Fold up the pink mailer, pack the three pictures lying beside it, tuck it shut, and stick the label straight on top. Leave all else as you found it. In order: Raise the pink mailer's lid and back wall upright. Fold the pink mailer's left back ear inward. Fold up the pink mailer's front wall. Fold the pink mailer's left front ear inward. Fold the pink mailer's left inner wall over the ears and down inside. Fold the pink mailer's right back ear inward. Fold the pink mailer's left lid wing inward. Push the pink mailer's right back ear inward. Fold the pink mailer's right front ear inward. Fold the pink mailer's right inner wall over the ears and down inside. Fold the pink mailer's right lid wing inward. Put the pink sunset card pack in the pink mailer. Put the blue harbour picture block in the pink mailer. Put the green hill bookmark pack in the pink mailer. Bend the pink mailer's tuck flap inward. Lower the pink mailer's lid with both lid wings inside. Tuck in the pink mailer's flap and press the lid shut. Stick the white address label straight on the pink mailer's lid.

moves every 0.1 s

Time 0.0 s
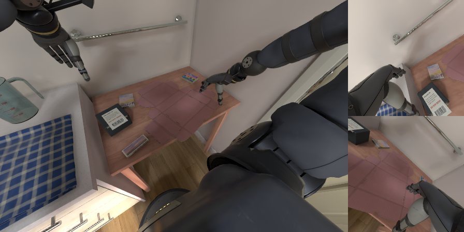C550 R545592359500600500437500578096t515488623i521606624m504606625r487607622l472604602e592489294 L425549340500600500563500422096t515512623i521394624m504394625r487393622l472396602e400528255 E462550

hold
Lm500502500
Li498500500m500519499r500511501l500502501
Li496500500m500544485r500542494l502524507
Li495500500m501556462r502564467l506554496
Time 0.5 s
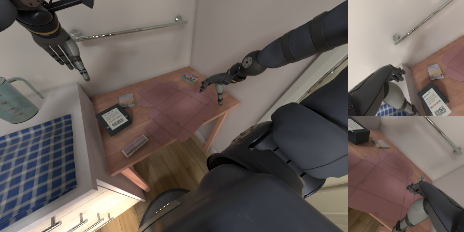C550 R545592359500600500437500578096t515488623i521606624m504606625r487607622l472604602e592489294 L425549340500600500563500422087t515512623i518395624m504426619r487420621l473409607e400528255 E462550

Lm502543456r503553447l507562469
Li498500500m502520467r502526452l504540454
Lm501505486l502514464
Lm501502493r500500493l501500484
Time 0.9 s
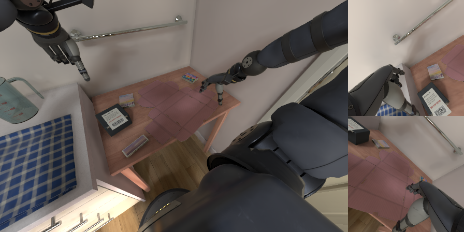C550 R545592359500600500437500578096t515488623i521606624m504606625r487607622l472604602e592489294 L425549340500600500563500422072t515512623i516395624m506456579r490461568l478462565e400528255 E462550

Lm500500495r500500498l501500497
Rm500498500 Lr500499499l501500498
Ri498500500m500481499r500489501l500498501 Ll500500498
Ri496500500m500456485r500458494l502476507
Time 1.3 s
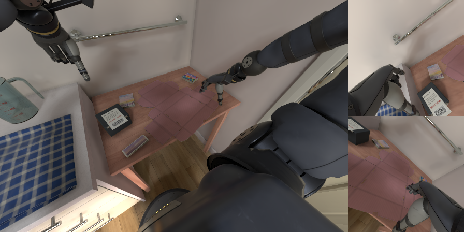C550 R545592359500600500437500578096t515488623i520606624m504595625r487601622l472603603e592489294 L425549340500600500563500422072t515512623i516395624m506456574r490460566l479461562e400528255 E462550

Ri495500500m502444462r502436467l506446496 Ll500500498
Ri496500500m502457456r503447447l507438468
Rm502480467r502475452l504460454
hold
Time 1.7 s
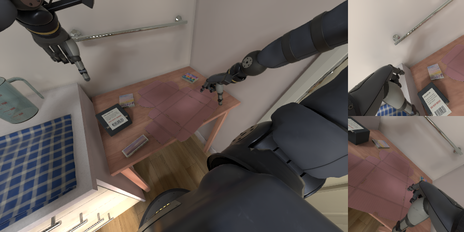C550 R545592359500600500437500578072t515488623i516605624m506544580r490540571l478538570e592489294 L425549340500600500563500422072t515512623i516395624m506456574r490460566l478462560e400528255 E462550

Rm500498493l501500485
Rm500500495r500500498l501500497
R500498500r500500499l501500498 L500498500
R500494500e500494500 L500494500e500494500
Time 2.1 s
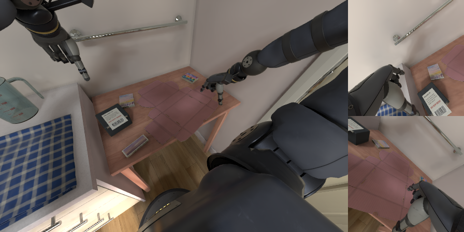C550 R545592359500600500437500578072t515488623i515605624m506543574r490540567l479539563e592489294 L425549340500600500563500422072t515512623i516395624m506456574r490460566l478462560e400528255 E462550

R500489500l500500498e500488501 L500489499e500488500
R500484499l500500498e500483501 L500484499e499483500
R500479499e500480499 L500479500e500480500
R500474500e500478496 L500474500e501477501
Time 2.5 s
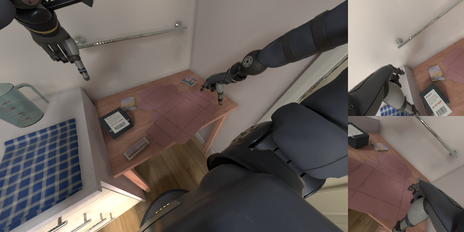C550 R545591359500600500437500578072t515488623i515605624m506544574r490540567l478539560e592490294 L425548340500600500563500422072t515512623i516395624m506456574r490460566l478462560e400529255 E462550

R500475500e500479497 L500475500e501478500
R500479500e500480499 L500479500e500480500
R500481500e500481500 L500481500e500481500
R500482500e500481501 L500482500e500481500
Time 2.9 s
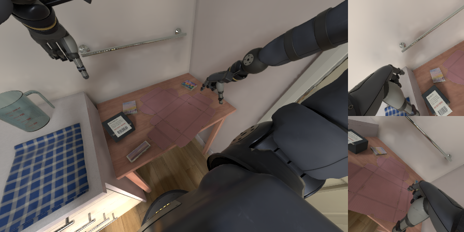C550 R545590359500600500437500578072t515488623i515605624m506544574r490540567l478539560e592489293 L425547340500600500563500422072t515512623i516395624m506456574r490460566l478462560e401528256 E462550

R500481500e500480500 L500481500e500481500
R500481499e500481501 L500481499e499481500
R500480500e500480500 L500480499e499480500
R500479500e500480500 L499480500e500480500
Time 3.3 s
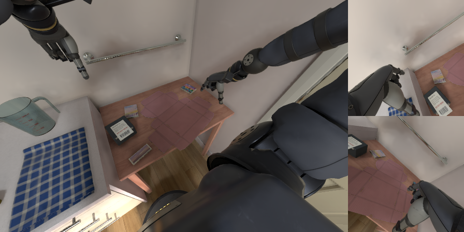C550 R545590360500600500437500578072t515488623i515605624m506544574r490540567l478539560e592489293 L425547339500600500563500422072t515512623i516394624m506456574r490460566l478462560e401528256 E462550

R500479500e500480500 L499480500e500480500
R500480500e500480500 L500480500e500480500
R500481500e500481501 L500480500e500480500
R500482499e500481501 L500481500e500481500
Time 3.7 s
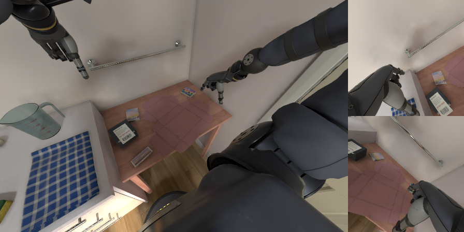C550 R545590360500600500437500578072t515488623i515605624m506544574r490540567l478539560e592489293 L425547340500600500563500422072t515512623i516394624m506456574r490460566l478462560e401528256 E462550

R500481499e500481501 L500481500e500481500
R499479500e500480500 L500480499e500480500
R499479500e500480500 L500480499e500480500
R500482500e500481501 L500481500e499481500
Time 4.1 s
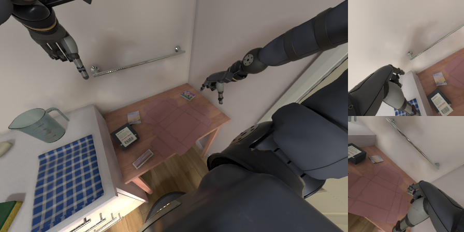C550 R544590359500600500437500578072t515488623i515605624m506544574r490540567l478539560e592489293 L425547339500600500563500422072t515512623i516394624m506456574r490460566l478462560e401528256 E462550

R500486500e500482504 L500486500e499483500
R500491500e500487505 L500492500e498488500
hold
L500499500
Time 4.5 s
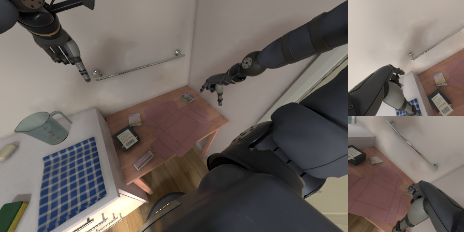C550 R544593359500600500437500578072t515488623i515605624m506544574r490540567l478539560e592489294 L425549340500600500563500422072t515512623i516394624m506456574r490460566l478462560e400528255 E462550

hold
hold
hold
hold
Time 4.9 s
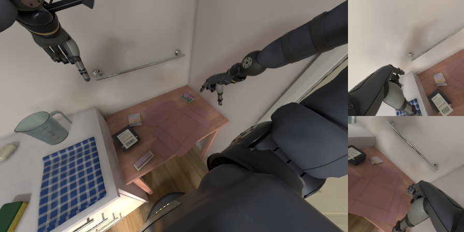C550 R544592359500600500437500578072t515488623i515605624m506544574r490540567l478539560e592489294 L425549340500600500563500422072t515512623i516394624m506456574r490460566l478462560e400528256 E462550

L497503500
L492512498
L485523496e487519494
L478534493501499499500e480529488
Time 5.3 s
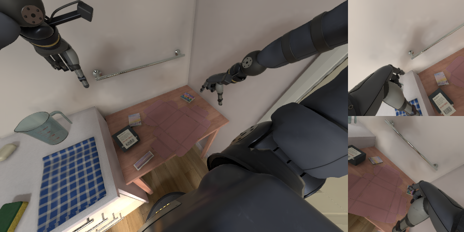C550 R544592359500600500437500578072t515488623i515605624m506544574r490540567l478539560e592489294 L421556338500600500563500422072t515512623i516394624m506456574r490460566l478462560e397532254 E462550

L473544489e477537484
L471553484500499499500e476543479
L472559478500499499500e475546473
L475563471e477549465
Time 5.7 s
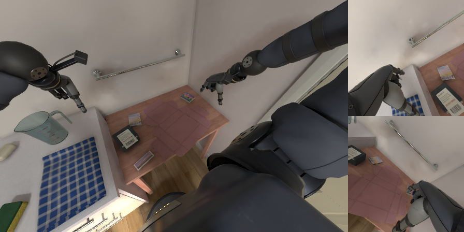C550 R545592359500600500437500578072t515488623i515605624m506544574r490540567l478539560e592489294 L409581330501600501564500423072t515512623i516394624m506456574r490460566l478462560e387551244 E462550

L479564465e480549459
L484562461e485547456
L489557458500500501500e490540456
L494550457e493533455
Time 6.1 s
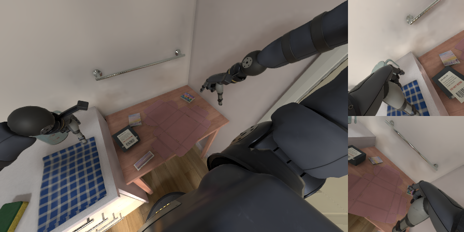C550 R545592359500600500437500578072t515488623i515605624m506544574r490540567l478539560e592489294 L403607312501600501564501423072t515512623i516394624m506456574r490460566l478462560e380571225 E462550

L498542459499501501500e496526458
L500533464e499520464
L502525471499501500500e500514471
L502517479e500509479
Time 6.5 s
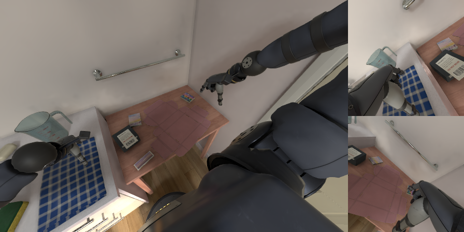C550 R545592359500600500437500578072t515488623i515605624m506544574r490540567l478539560e592489294 L403621297500600500563500422072t515512623i516394624m506456574r490460566l478462560e380581208 E462550

L502509488
hold
L500500500
hold
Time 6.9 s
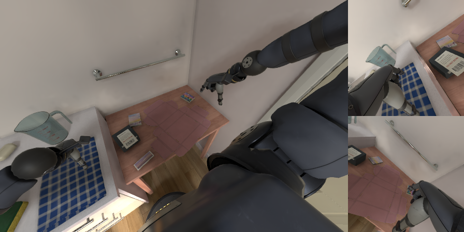C550 R544592359500600500437500578072t515488623i515605624m506544574r490540567l478539560e592489294 L403622295500600500563500422072t515512623i516394624m506456574r490460566l478462560e380582205 E462550

hold
hold
R499500500
R497501501501499501500
R494502503502498503500
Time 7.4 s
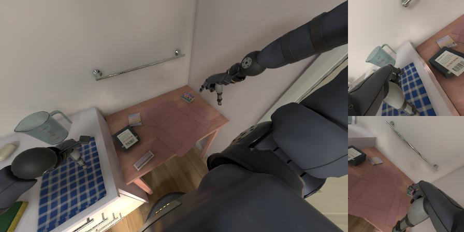C550 R543592360499600501436499577072t515488623i515605624m506544574r490540567l478539560e593489295 L404622295500600500563500422072t515512623i516394624m506456574r490460566l478462560e380581205 E462550

R490503505503498504500
R487504506504498505500
R483505507504497507500
R479505508505497508500
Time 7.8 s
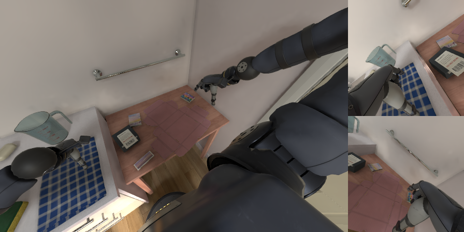C550 R536594363489599506434488574072t515488623i515605624m506544574r490540567l478539560e596494299 L404622295500600500563500422072t515512623i516394624m506456574r490460566l478462560e380581205 E462550

R478505509507497509500
R476506510508497510500e517527517
R474505511508498510500e517532519
R473505511508499510500e515535520
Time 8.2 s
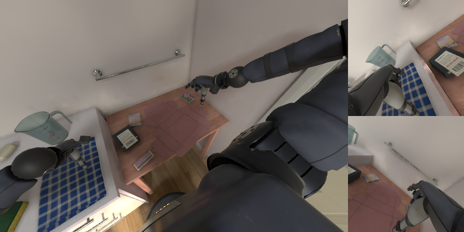C550 R525597368474595517434470569072t515488623i515605624m506544574r490540567l478539560e602506307 L403622295500600500563500422072t515512623i516394624m506456574r490460566l478462560e380582205 E462550

R472505511509500511500e514538520
R471504512509502511500e512542521
R471504511509503510500e510546521
R472505510508505509500e507549520
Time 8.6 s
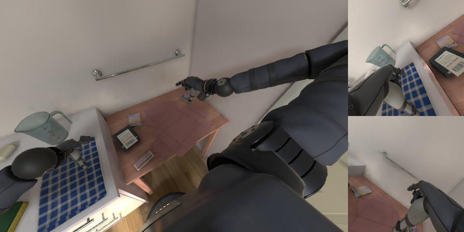C550 R511598373461587530443452566072t515488623i515605624m506544574r490540567l478539560e607524316 L403623295500600500563500422072t515512623i516394624m506456574r490460566l478462560e380582205 E462550

R473506509507506509500e504552519
R474507508505507507500e500554518
R475508506504508506500
R476510503502509504500
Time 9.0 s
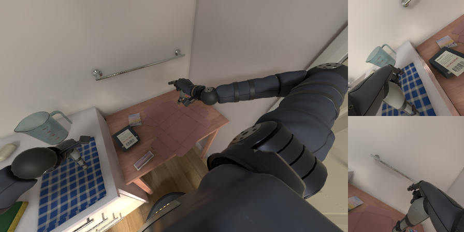C550 R499601376456580540456442568072t515488623i515605624m506544574r490540567l478539560e607547324 L403622295500600500563500422072t515512623i516394624m506456574r490460566l478462560e380581205 E462550

R477513501500509502500
R477515497498509501500
R477516494497508500500
R476517490495507498500e474553506
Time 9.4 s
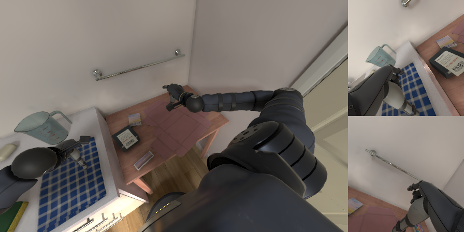C550 R489608375461582542466444576072t515488623i515605624m506544574r490540567l478539560e599571329 L403622295500600500563500422072t515512623i516394624m506456574r490460566l478462560e380582205 E462550

R476518486493506496500e471553503
R477518482492504495500e469549500
R477516479491502494500e467544498
R477515476490500493500e465539497
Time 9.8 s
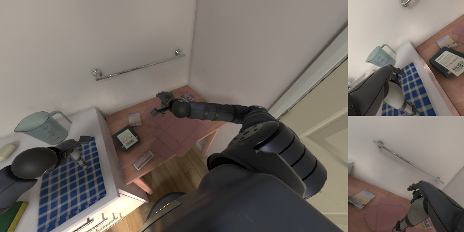C550 R480616366470590533466458584072t515488623i515605624m506544574r490540567l478539560e585593329 L403622295500600500563500422072t515512623i516394624m506456574r490460566l478462560e380582205 E462550

R478513474490498492500e465535496
R480511474491497491500e464531494
R481509474491496491500e465527493
R483507473491494491500e466523493
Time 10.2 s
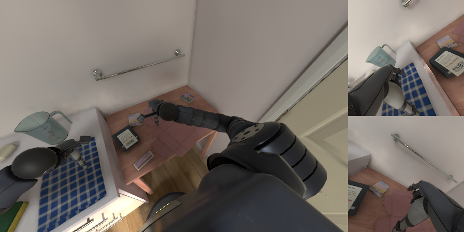C550 R471622353482597518456476587072t515488623i515605624m506544574r490540567l478539560e570607326 L403623295500600500563500422072t515512623i516394624m506456574r490460566l478462560e380582205 E462550

R485505474492493491500e468520493
R487503476492493492500e470516493
R489501478493493492500e473513493
R491500480494493493500e476510493
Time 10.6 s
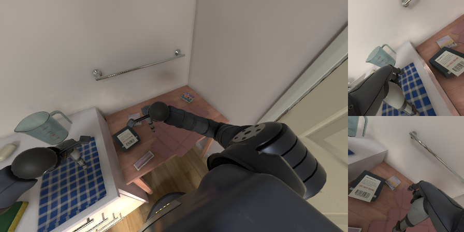C550 R467623342493600506445491583072t515488623i515605624m506544574r490540567l478539560e556615323 L404622295500600500563500422072t515512623i516394624m506456574r490460566l478462560e380582205 E462550

R493499482495493494500e480508494
R495499485496494496500e484506496
R496499489498496497500e488505497
R497499493498497498500e491503498
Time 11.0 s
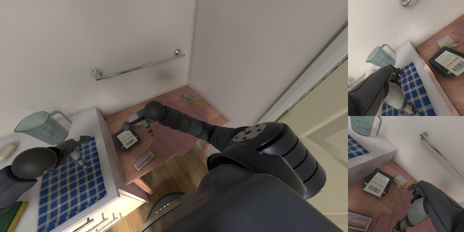C550 R465622336499600501438499578072t515488623i515605624m506544574r490540567l478539560e549617321 L404622295500600500563500422072t515512623i516394624m506456574r490460566l478462560e380581205 E462550

R499500497499498499500e496501499
R500500499e499500499
hold
hold
hold
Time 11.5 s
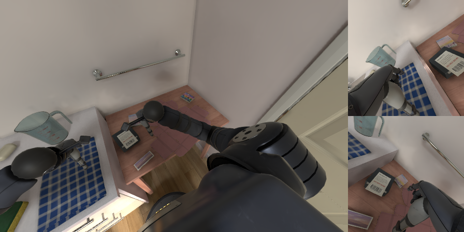C550 R465622335500600500437500578072t515488623i515605624m506544574r490540567l478539560e548618320 L403622295500600500563500422072t515512623i516394624m506456574r490460566l478462560e380581205 E462550

B500500501
B500500506
B500500515
B500500524
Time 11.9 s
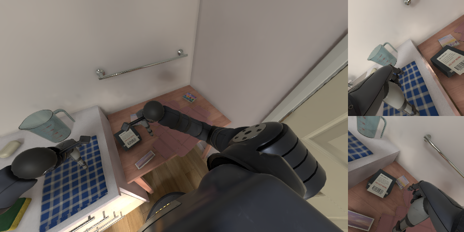C550 R465622335500600500437500578072t515488623i515605624m506544574r490540567l478539560e548618320 L403622295500600500563500422072t515512623i516394624m506456574r490460566l478462560e379582205 E462550

R499500499 L499500499 B500500532
B500500540
R499500499 B500500547
L500500499 B500500553
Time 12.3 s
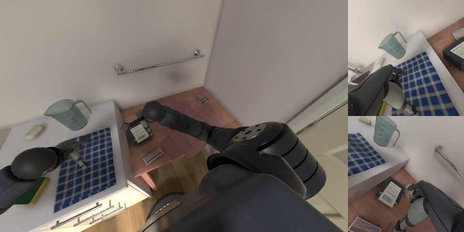C550 R464623335500600500437500578072t515488623i515605624m506544574r490540567l478539560e550618319 L403622295500600500563500422072t515512623i516394624m506456574r490460566l478462560e379581208 E462550

B500500559
B500500565
L500500499 B500500570
R499499499 B500500574
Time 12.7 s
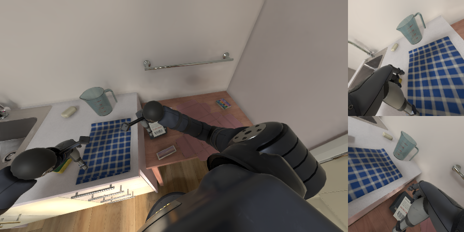C550 R464622335500600500437500578072t515488623i515605624m506544574r490540567l478539560e551618319 L403623295500600500563500422072t515512623i516394624m506456574r490460566l478462560e379581208 E462550

L500499499 B500500576
B500500578
B500500580
L500500500 B500500581
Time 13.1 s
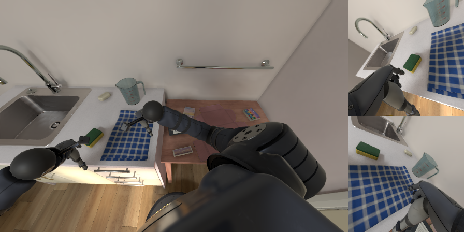C550 R464622335500600500437500578072t515488623i515605624m506544574r490540567l478539560e550618319 L403622295500600500563500422072t515512623i516394624m506456574r490460566l478462560e379581209 E462550

R500500500 B500500580
B500500578
B500500576
B500500573
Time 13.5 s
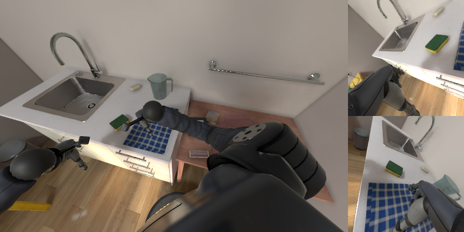C550 R464622335500600500437500578072t515488623i515605624m506544574r490540567l478539560e550618319 L403622295500600500563500422072t515512623i516394624m506456574r490460566l478462560e379581208 E462550

B500500569
B500500563
R501500500 B500500558
B500500551
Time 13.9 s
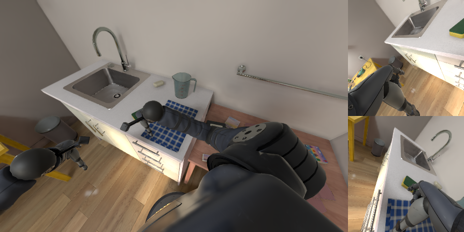C550 R464622335500600500437500578072t515488623i515605624m506544574r490540567l478539560e550618319 L403622295500600500563500422072t515512623i516394624m506456574r490460566l478462560e379581207 E462550

B500500544
B500500537
L501500501 B500500530
R501500501 B500500521
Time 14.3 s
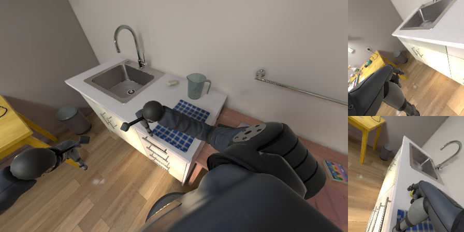C550 R464622335500600500437500578072t515488623i515605624m506544574r490540567l478539560e548618320 L403623295500600500563500422072t515512623i516394624m506456574r490460566l478462560e380581206 E462550

B500500512
R502500500 L501499501 B499500505
B490500501
B475500499
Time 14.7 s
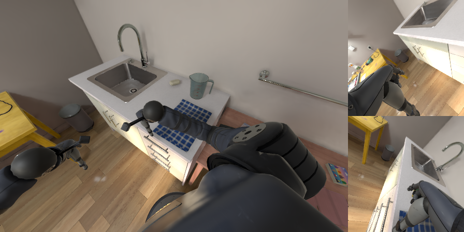C550 R465623334500600500437500578072t515488623i515605624m506544574r490540567l478539560e548618320 L404623295501600500563499422072t515512623i516394624m506456574r490460566l478462560e380581205 E462550

B460500500
B451500500
B449500501
R501499499 B453500500
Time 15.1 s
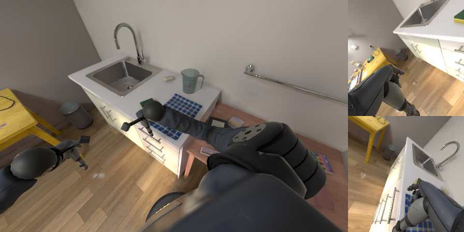C550 R464622336499600501437499578072t515488623i515605624m506544574r490540567l478539560e545618324 L403622296500600501563501422072t515512623i516394624m506456574r490460566l478462560e377582209 E462550

B464500500
B479500500
B494500499
L498502503 B501500495
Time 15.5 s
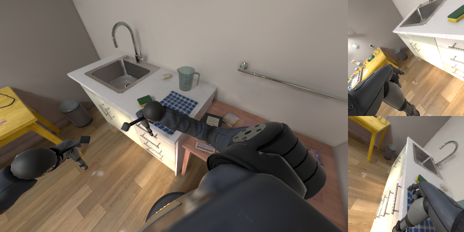C550 R464622335500600501437499578072t515488623i515605624m506544574r490540567l478539560e548618321 L403622296500600500563500422072t515512623i516394624m506456574r490460566l478462560e379582205 E462550

B501500487
B500500479
B500500472
B500500466
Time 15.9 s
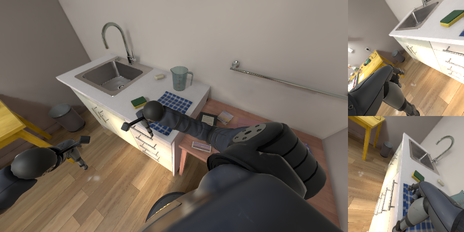C550 R464622335500600500437500578072t515488623i515605624m506544574r490540567l478539560e546618321 L403622296500600500563500422072t515512623i516394624m506456574r490460566l478462560e380582204 E462550

R501500501 L501500501 B500500460
L500501502 B500500455
B500500449
B500500443
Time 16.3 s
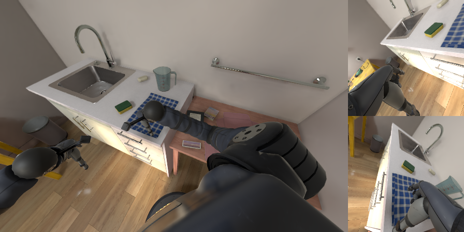C550 R465622335500600500437500578072t515488623i515605624m506544574r490540567l478539560e546618321 L404622296500600500563500422072t515512623i516394624m506456574r490460566l478462560e380582202 E462550

L501499500500501500500 B500500438
B500500434
B500500430
L500500500 B500500426
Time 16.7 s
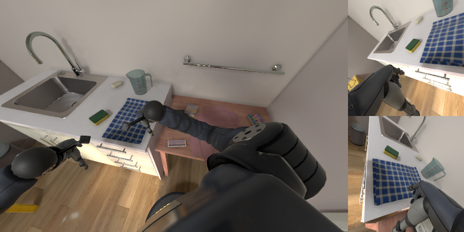C550 R465622335500600500437500578072t515488623i515605624m506544574r490540567l478539560e546618321 L404622296500600500562500422072t515512623i516394624m506456574r490460566l478462560e380582201 E462550

R501500500 B500500423
B500500421
B500500420
B500500418
